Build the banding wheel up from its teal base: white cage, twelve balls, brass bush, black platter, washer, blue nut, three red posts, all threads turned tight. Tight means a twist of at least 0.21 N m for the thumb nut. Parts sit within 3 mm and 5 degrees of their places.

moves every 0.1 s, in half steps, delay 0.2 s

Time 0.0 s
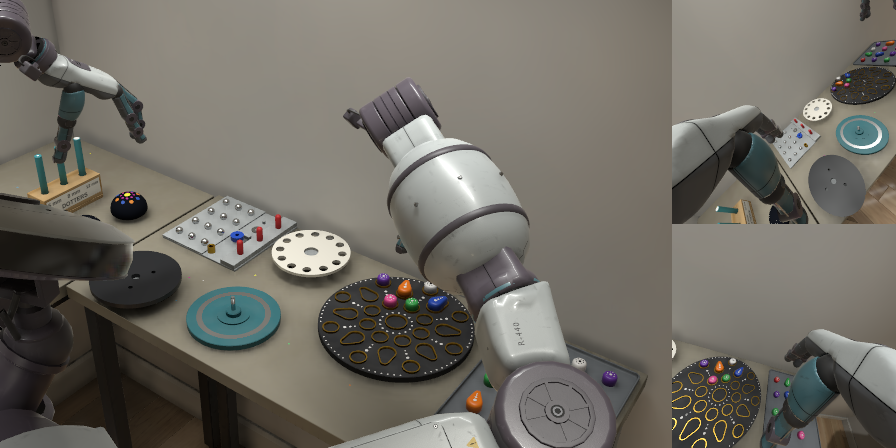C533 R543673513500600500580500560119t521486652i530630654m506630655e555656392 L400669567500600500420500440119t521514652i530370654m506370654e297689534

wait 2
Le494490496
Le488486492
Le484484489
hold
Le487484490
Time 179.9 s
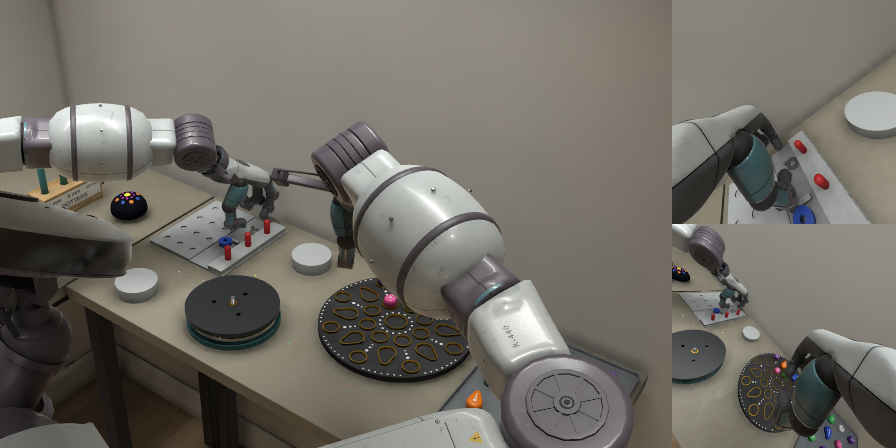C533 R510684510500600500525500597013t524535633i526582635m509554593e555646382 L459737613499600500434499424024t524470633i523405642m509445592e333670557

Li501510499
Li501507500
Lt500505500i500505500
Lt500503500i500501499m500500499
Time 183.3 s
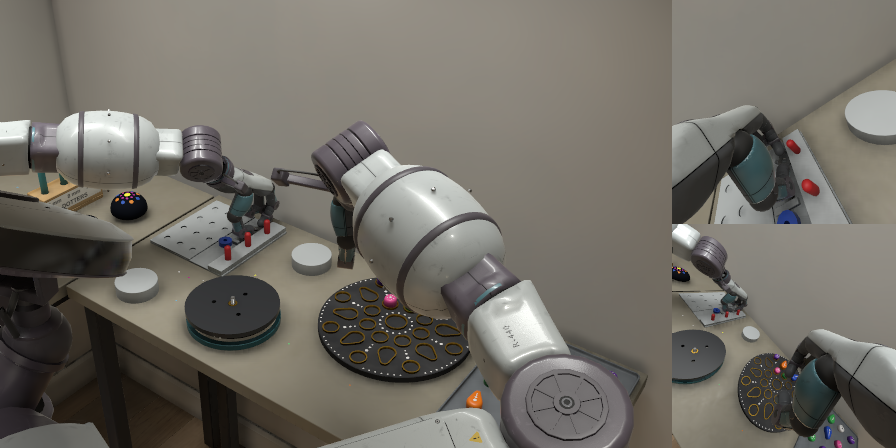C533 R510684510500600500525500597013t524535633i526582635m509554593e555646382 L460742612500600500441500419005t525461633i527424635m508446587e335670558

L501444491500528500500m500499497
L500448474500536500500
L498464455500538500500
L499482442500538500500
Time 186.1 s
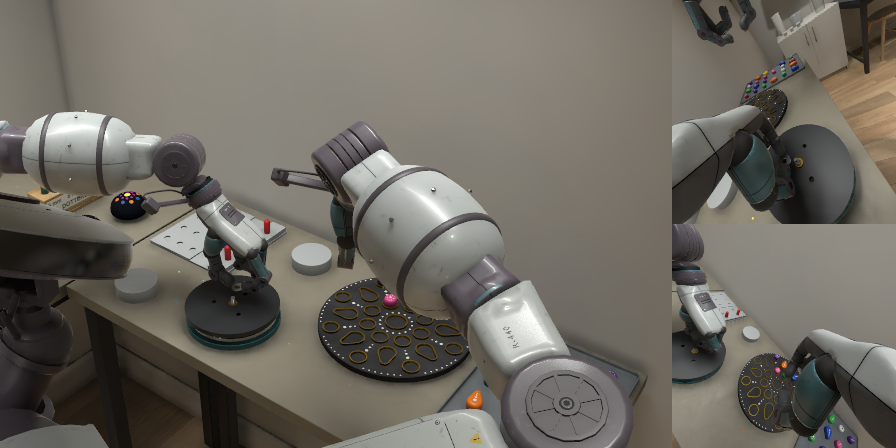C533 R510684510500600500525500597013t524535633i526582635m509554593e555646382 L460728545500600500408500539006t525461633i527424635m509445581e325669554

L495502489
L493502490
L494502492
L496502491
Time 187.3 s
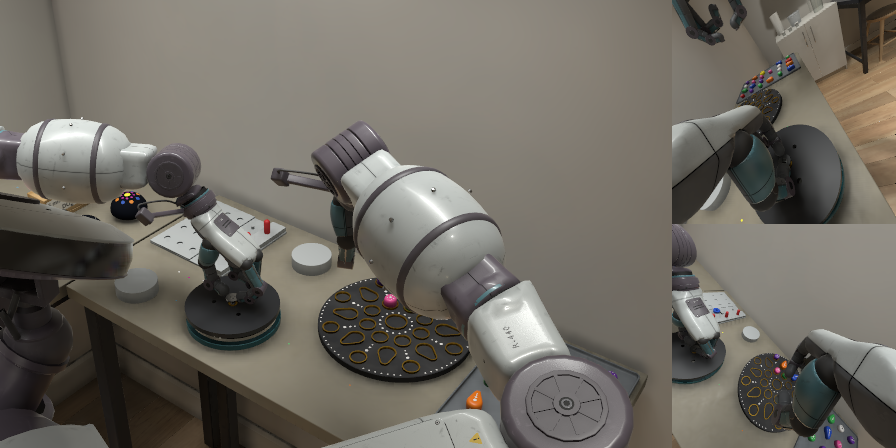C533 R510684510500600500525500597013t524535633i526582635m509554593e555646382 L458732541500600500408500539006t525461633i527424635m509445581e323669553

L501510502
L500510500
hold
L500502500
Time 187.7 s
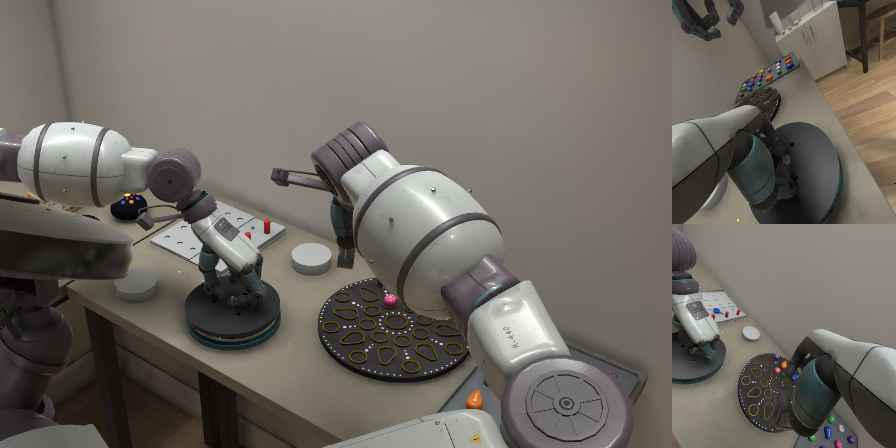C533 R510684510500600500525500597013t524535633i526582635m509554593e555646382 L458734541500600500408500539006t525461633i527424635m509445581e324670553

L500500500
hold
hold
hold
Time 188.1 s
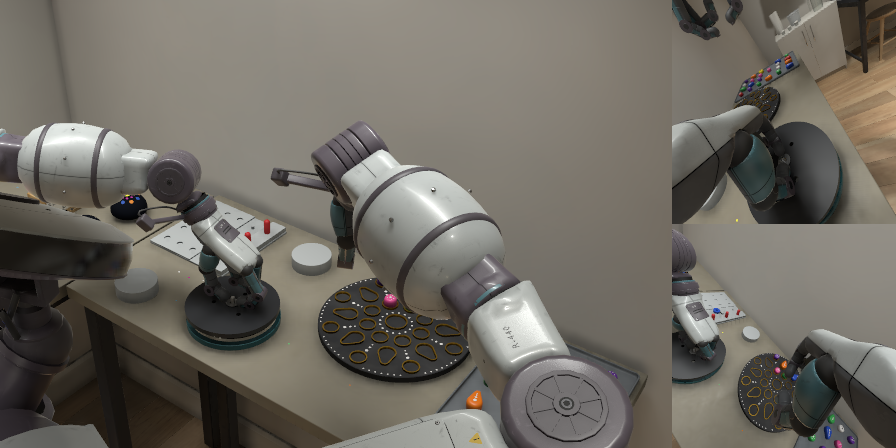C533 R510684510500600500525500597013t524535633i526582635m509554593e555646382 L458734541500600500408500539005t525460633i527424634m509445581e324670554

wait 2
Lt500498500i500502500
Lt500499500i500501500
Lt500501500i500499500
hold
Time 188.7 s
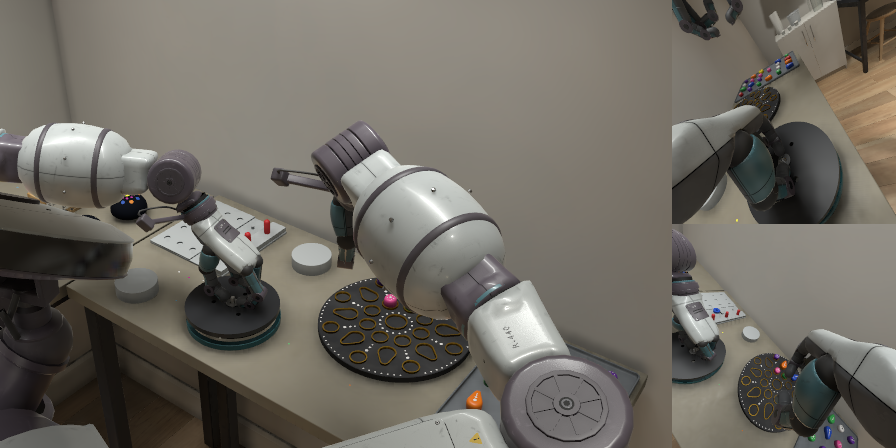C533 R510684510500600500525500597013t524535633i526582635m509554593e555646382 L458734541500600500408500539005t525460633i527424634m509445581e324670553

Lt500502500i500498500
Lt500502500i500498500
Lt500504500i499496500
Li499496500
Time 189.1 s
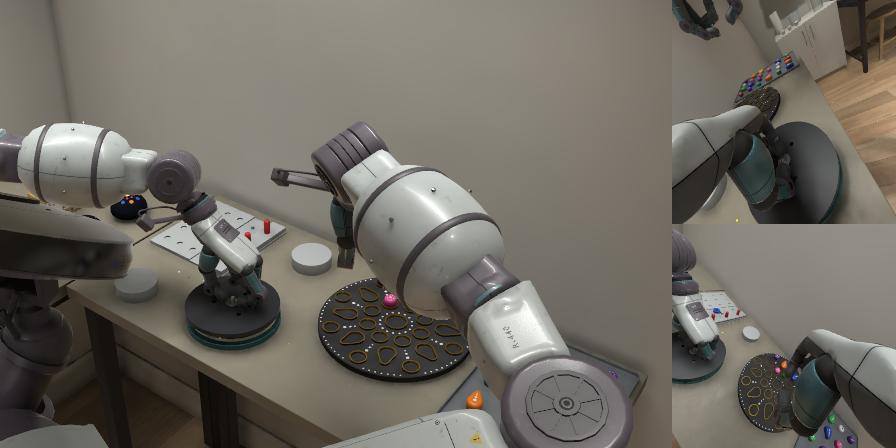C533 R510684510500600500525500597013t524535633i526582635m509554593e555646382 L458734541500600500408500539006t525461633i527423634m509445581e324670553

hold
Li500499500
L500496500
L500484500
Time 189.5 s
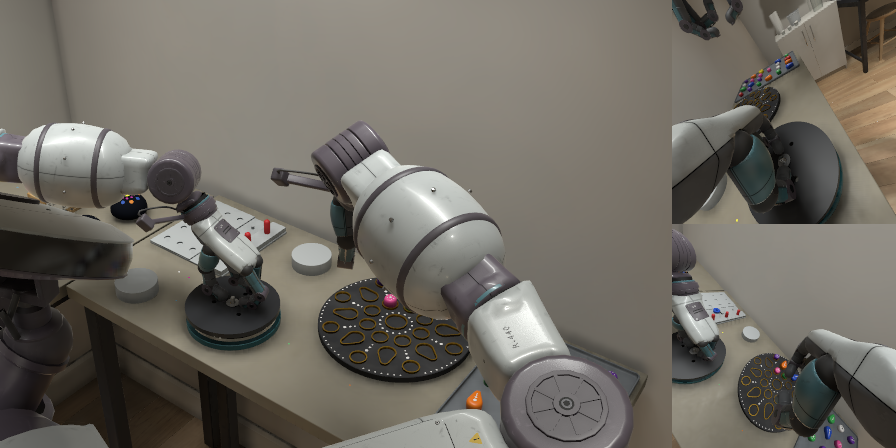C533 R510684510500600500525500597013t524535633i526582635m509554593e555646382 L458734541500600500408500539011t524464633i526420634m509445581e324670553

L498470505500496500500m500501504
L492458523499482498500m500500507
L484456544499470498500t500503500i500497501m499500508
L475472563498464501500t500506501i499494501m499500507
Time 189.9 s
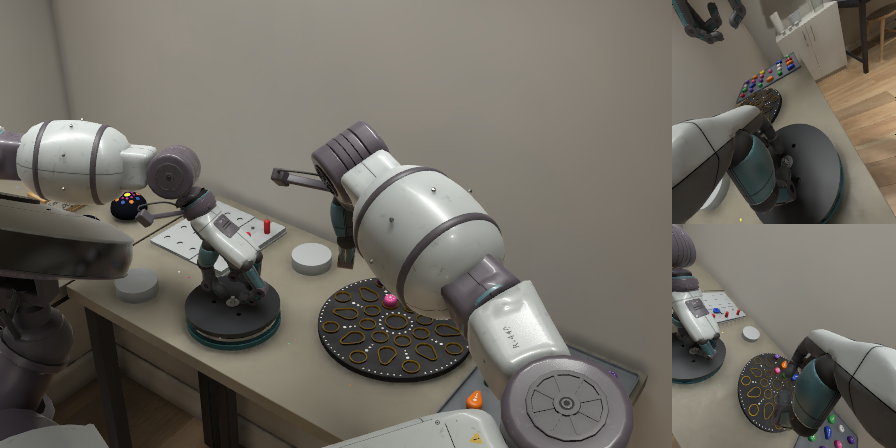C533 R510684510500600500525500597013t524535633i526582635m509554593e555646382 L458732541500600500408500539012t525465633i526419634m509445581e323669553

L471490575498462501500t500509500i499490500m500500505
L471502580500460500500t499511503i498489503m500500503
L472502582502460499500t496511509i497489509
L469500581503462501500t496508510m500500501
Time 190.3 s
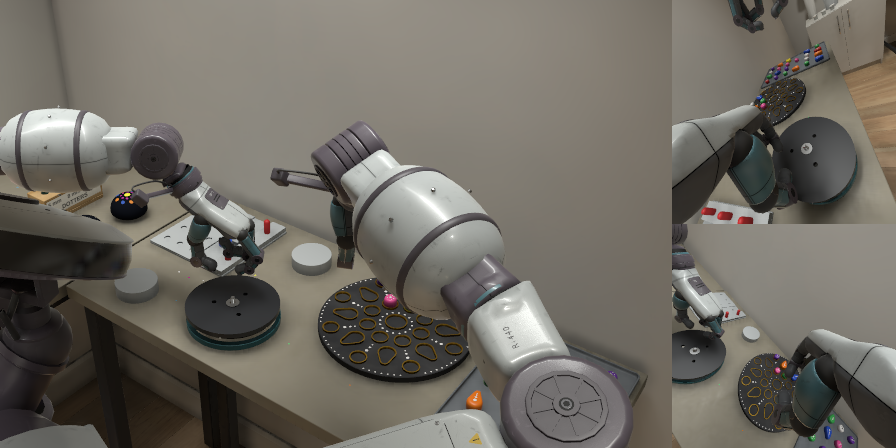C533 R510684510500600500525500597013t524535633i526582635m509554593e555646382 L453725554500600499401500513020t524470634i526414635m508446591e316670549

L469500581501462502500t498505507i498496506
L472500582500462500500t498502502
L472500582502462499500
L469502581503462501500t499500500
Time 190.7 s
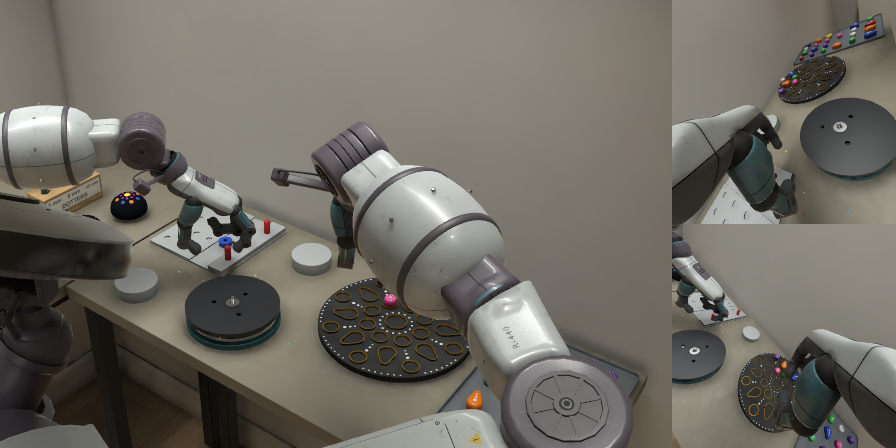C533 R510684510500600500525500597013t524535633i526582635m509554593e555646382 L446725572500600499401500484037t521481643i523402644m509446593e310672546

L472506577503464501500t502500500
L479518561502476499500
L486528543502488499500
L492528523
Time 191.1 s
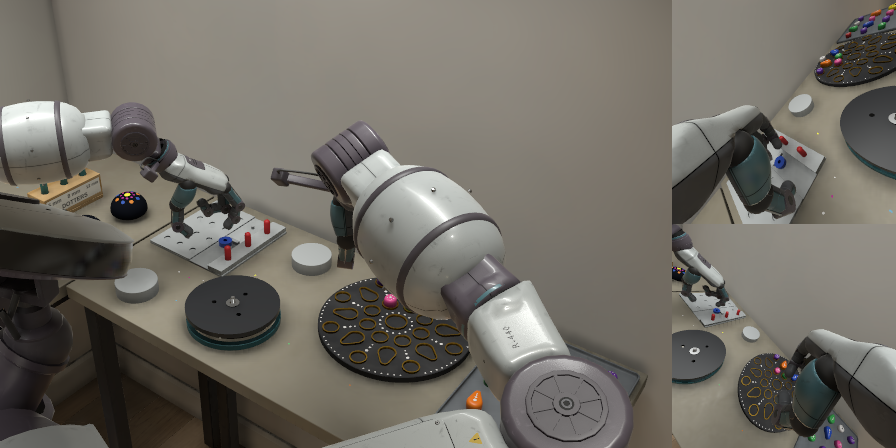C533 R510684510500600500525500597013t524535633i526582635m509554593e555646382 L440726589500600499410500457038t520482643i522402645m509446593e308672544

L498522505
hold
hold
L502500499
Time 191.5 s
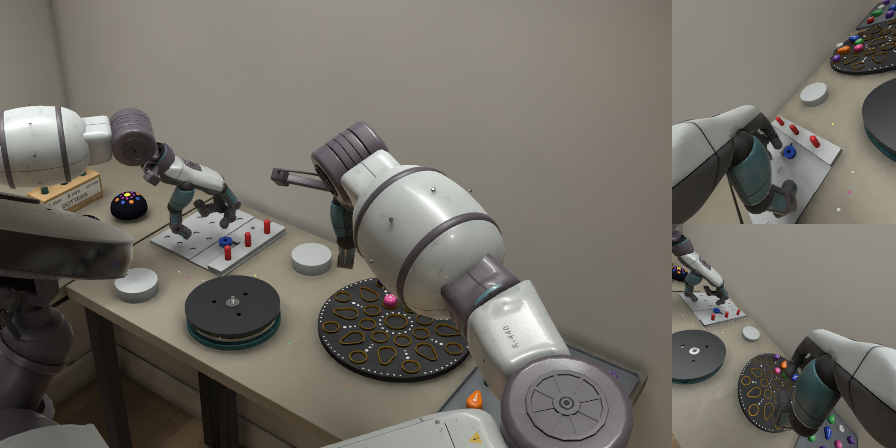C533 R510684510500600500525500597013t524535633i526582635m509554593e555646382 L438731595501600499412500452038t522482643i522402645m509446593e308673544

hold
hold
hold
L499502498
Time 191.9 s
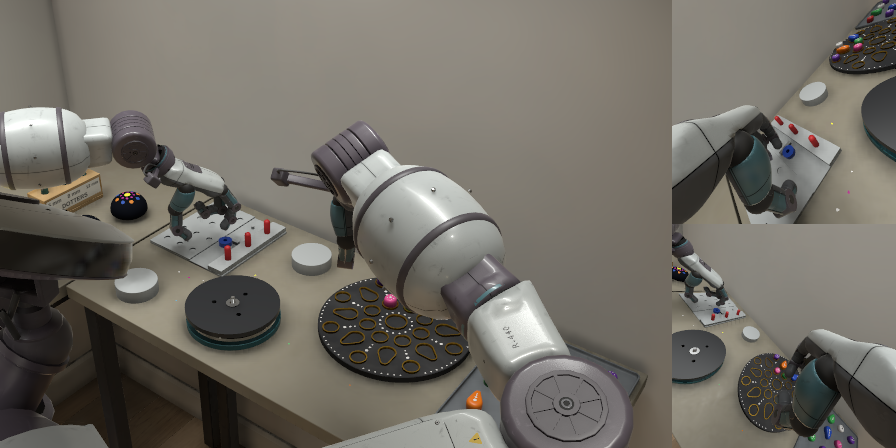C533 R510684510500600500525500597013t524535633i526582635m509554593e555646382 L438732595501600500412501452038t522482643i522402645m509446593e308673544

L501508497
L502510495
L502510495501498502500
L501510497
L501512497
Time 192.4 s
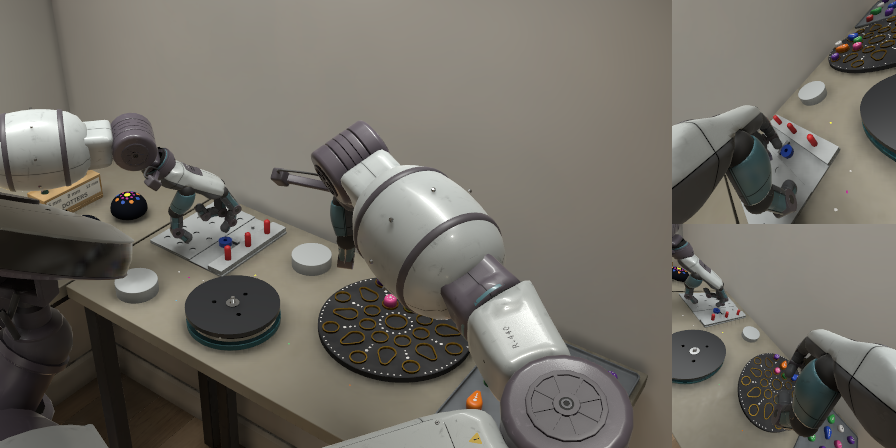C533 R510684510500600500525500597013t524535633i526582635m509554593e555646382 L438733594501600500412500452038t522482643i522402645m509446593e308673544

L501512497
L501512497
L501512497
L501512497
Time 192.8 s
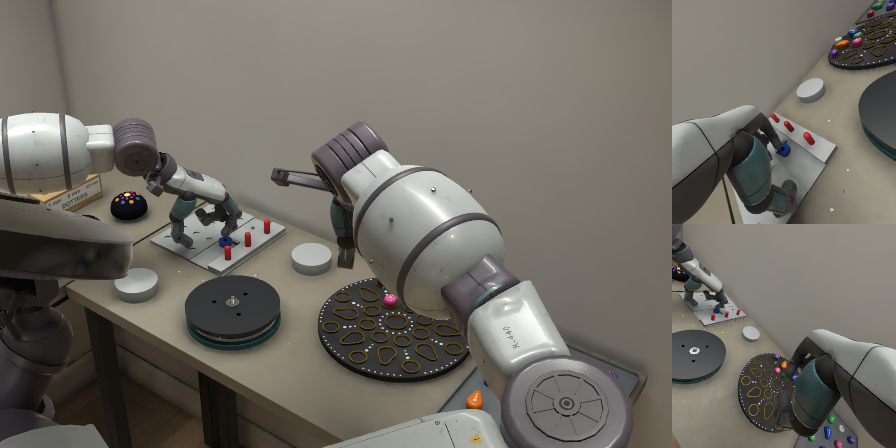C533 R510684510500600500525500597013t524535633i526582635m509554593e555646382 L438735594500600500413500451038t522482643i522402645m509446593e308673544

L500510500
L500500500
hold
hold
